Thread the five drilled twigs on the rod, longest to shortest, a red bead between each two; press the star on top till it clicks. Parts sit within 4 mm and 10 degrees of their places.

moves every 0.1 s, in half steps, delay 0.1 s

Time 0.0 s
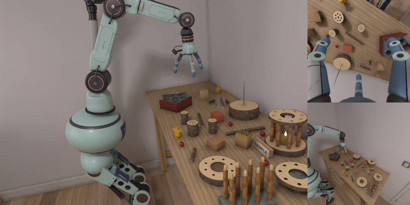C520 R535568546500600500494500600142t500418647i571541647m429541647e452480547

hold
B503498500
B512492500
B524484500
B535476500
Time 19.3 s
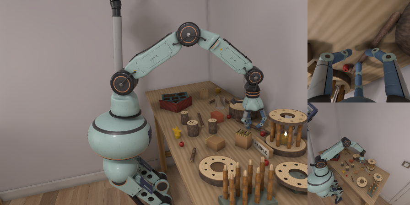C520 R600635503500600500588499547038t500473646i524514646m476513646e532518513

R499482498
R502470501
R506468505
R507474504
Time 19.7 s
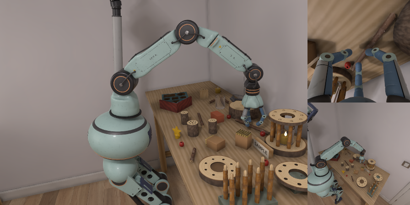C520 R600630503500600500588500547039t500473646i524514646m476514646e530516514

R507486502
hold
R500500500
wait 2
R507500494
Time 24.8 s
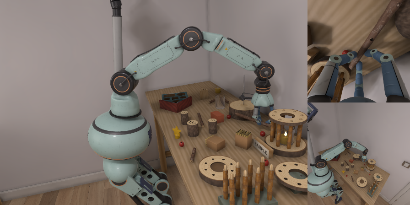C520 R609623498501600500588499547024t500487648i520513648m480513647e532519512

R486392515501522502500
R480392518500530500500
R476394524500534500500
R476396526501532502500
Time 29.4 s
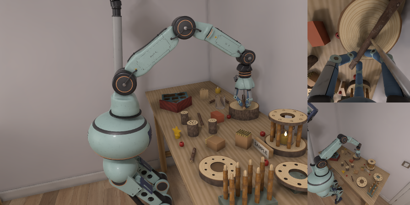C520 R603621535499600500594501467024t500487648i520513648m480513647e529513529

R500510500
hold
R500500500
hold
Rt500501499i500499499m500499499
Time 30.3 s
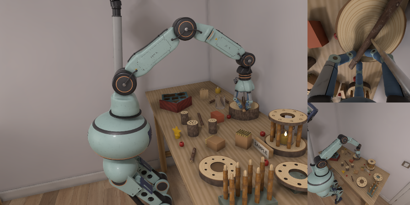C520 R603622535500600500594500467028t500483648i521514648m479514647e530513529

Rt500486498i509504499m490504499
Rt500488499i505502500m494502500
Rt500493499i500499499m499499500
R500494500t500495500i500499500m500499500
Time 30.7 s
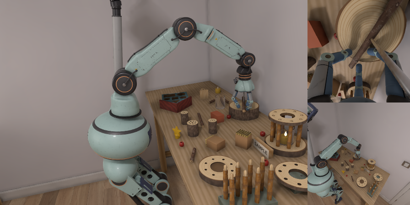C520 R603622535500600500594500467046t500471647i527516647m472516647e530513529

R500482500t500497500
R499466498i501500500
R498446492
R490438472
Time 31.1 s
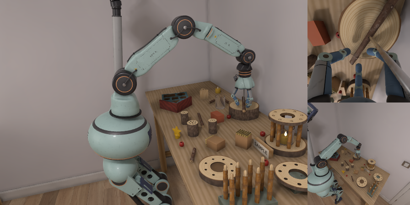C520 R603615535500600500594500467047t500468647i527516647m473516647e527510528

R477444442500496500500
R463462419500488500500
R454480409500478500500
R452492410500470500500
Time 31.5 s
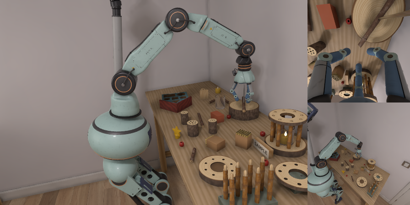C520 R596606519500600500597500476047t500468647i528516647m473516647e520501522

R455498411498466501500
R457500411498466501500
R461500403498466501500
R468500399498466501500
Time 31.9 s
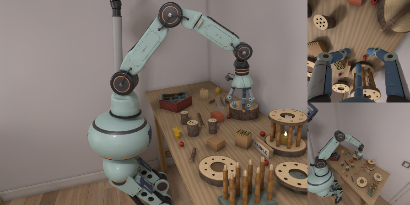C520 R586606499500600500600500501047t500468647i528516647m473516647e514496514

R472500398498466501500
R477502402500466500500
R483504409500466500500
R489510414498466501500
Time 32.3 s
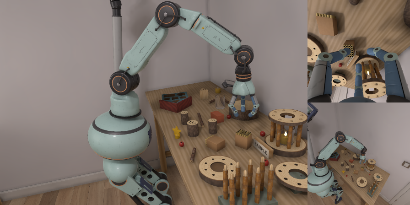C520 R581607477500600501596499527047t500468647i528516647m473516647e513497505

R494518416498466501500
R498528415498466501500
R503536412498466501500
R506544408498466501500
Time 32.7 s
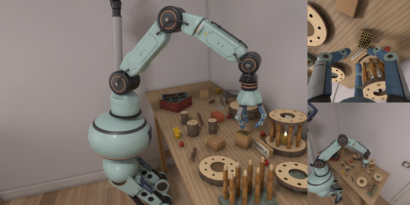C520 R581612458500600500586500551047t500468647i528516647m473516647e516504495

R507550410499466498500
R510552414499468498500
R510552422498474499500
R511544438498480499500
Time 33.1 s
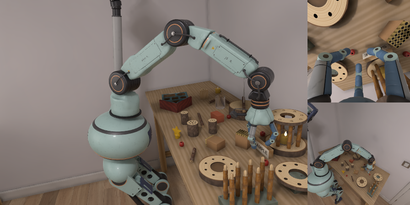C520 R583624439500600501572500569047t500468647i528516647m473516647e521518483

R509532460498486499500
R504518478500492500500
hold
hold
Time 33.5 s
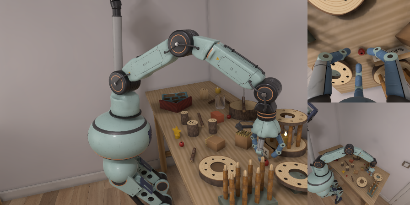C520 R584628433500600501567500574047t500468647i528516647m473516647e522524479

R500500500
hold
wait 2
R502512501
R504524501
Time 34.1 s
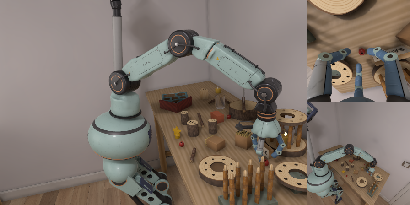C520 R584628433500600500567500574047t500468647i528516647m473516647e523524479

R502536499
R502542499
R502534499
R500524500
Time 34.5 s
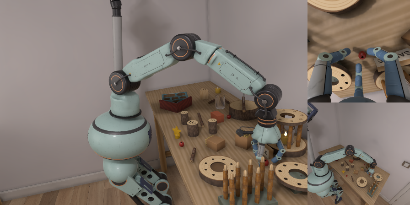C520 R584636433500600501567500574047t500468647i528516647m473516647e524529477

hold
hold
R500500500
hold
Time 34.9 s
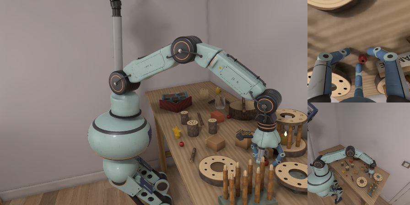C520 R584638433500600500567500574047t500468647i528516647m473516647e525530477

hold
Rt500505500i497499501m503499501
hold
Rt500505500
Rt500505500i497498500m503498500
Ri496498500m503498500
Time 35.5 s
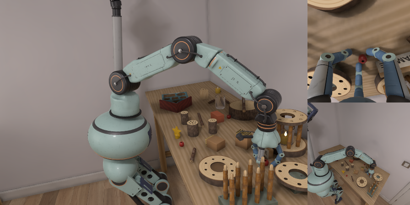C520 R584638433500600500567500574040t500474647i525515648m475515648e525530477

Ri496498500m503498500
Ri496497500m503498500
Ri496497499m504498500
Ri496497499m504497500
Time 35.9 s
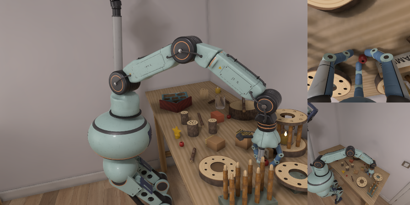C520 R584638433500600500567500574031t500477647i520512648m479513648e525530477

Ri497498499m504497499
Rm503498499
Ri496499499m505498498
R500498500i495499499m506498498
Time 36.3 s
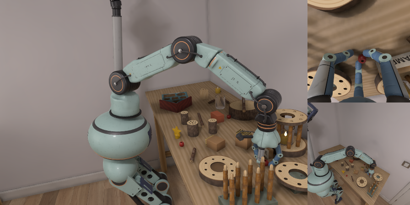C520 R584638433500600500567500574027t500477647i518510647m481510647e525530477

R500488500i494499498m507498498
R501474502i493499498
R499450504i493500498m506499498
R498426509m506500498
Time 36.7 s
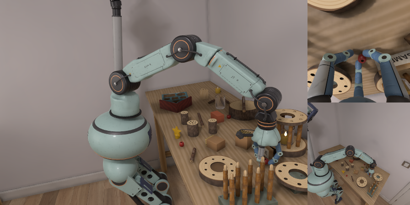C520 R584634433500600500567500574026t500477647i518509647m483509647e523526478

R497414526500504500500
R499414544500510500500
R496426564500518500500
R494440579501528502500
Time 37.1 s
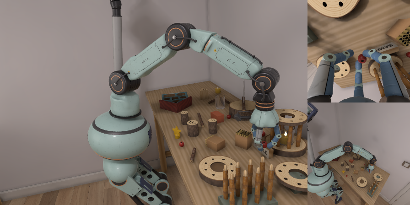C520 R584616440501600500571500570026t500477647i518510647m482510647e519512486

R496452591501532502500
R498460599501532502500
R500464600502532501500
R504466597502530499500
